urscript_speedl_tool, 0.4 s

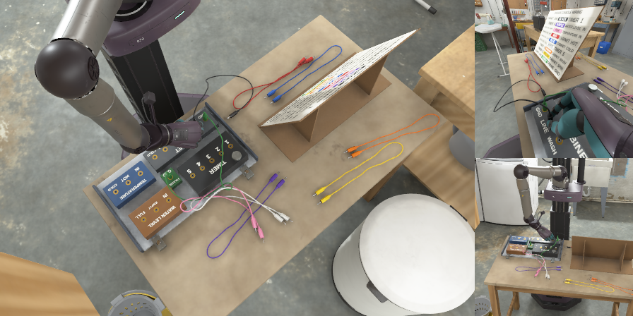R -183 1100 568, 5 82 57, 100 0 -9, 0, tips 14 37 124, 16 57 126, 7 44 63, -10 43 56, -22 42 51. Base. Camera 1149, -5 92 38, 100 5 0

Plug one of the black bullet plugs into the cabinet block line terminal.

speedl(in_tool([-0.005, 0.000, 0.007, 0.00, 0.00, 0.00]), a=5)
rq_move(255)
set_thumb([0.000, 0.000, 0.000])
set_index([0.000, 0.000, 0.000])
set_middle([0.000, 0.000, 0.000])
set_ring([0.000, 0.000, 0.000])
set_little([0.000, 0.000, 0.000])
set_base([0.000, 0.000, 0.000])
